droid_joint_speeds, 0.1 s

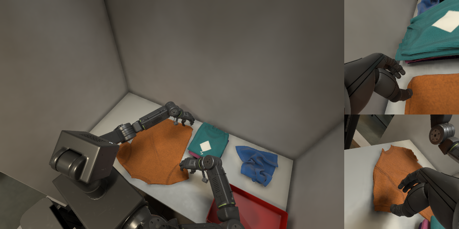R joints 52 45 -67 100 102 -70 -68, 418 -99 79, -4 9 -100, -36 93 9, 37, tips 13 16 104, 18 64 106, 3 65 105, -11 65 102, -23 66 92. L joints 49 13 -33 63 42 -64 -16, 667 94 83, 3 -2 -100, -80 60 -4, 33, tips 13 -18 104, 18 -63 105, 3 -63 105, -10 -63 102, -24 -65 92. Torso joints 741. Base. Camera 79 -299 1069, 46 42 -78, 66 -75 -1

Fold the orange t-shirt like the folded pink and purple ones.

[0.21, -0.17, -0.45, -0.20, 0.06, 0.05, -0.31, 0.56, 0.002, -0.035, 0.000, 0.000, 0.000, 0.000, 0.000, 0.000, 0.000, 0.000, 0.000, 0.000, 0.000, 0.000, 0.000, 0.12, -0.18, -0.01, -0.61, 0.39, 0.16, -0.79, 0.66, 0.002, -0.065, -0.014, 0.000, 0.040, -0.012, 0.000, 0.024, -0.012, 0.000, 0.000, 0.000, 0.000, 0.000, 0.000, -0.005, 0.000, 0.000, 0.00]
